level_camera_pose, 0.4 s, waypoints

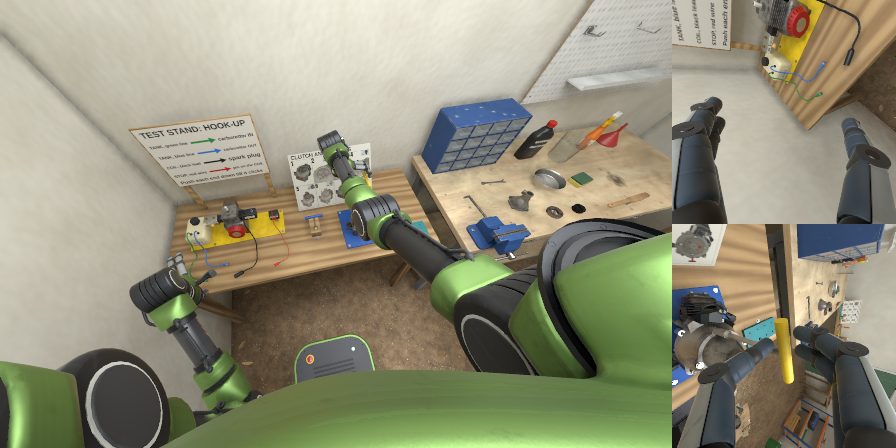R 120 693 662, 80 58 17, 56 -82 13, 22, tips 0 -20 145, 12 18 147, -12 19 147. L -457 686 233, -46 65 61, 39 76 -51, 126, tips 0 75 145, 12 -74 147, -12 -74 147. Base. Head -12 58. Camera 1833, 0 85 53, 100 0 0
R530673416580558517556418513022t500500500i500500500m500500500 L386671308454565561539576449126t500500500i500500500m500500500 B500500500 E500500

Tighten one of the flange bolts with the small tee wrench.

R527664414575558531553418523022
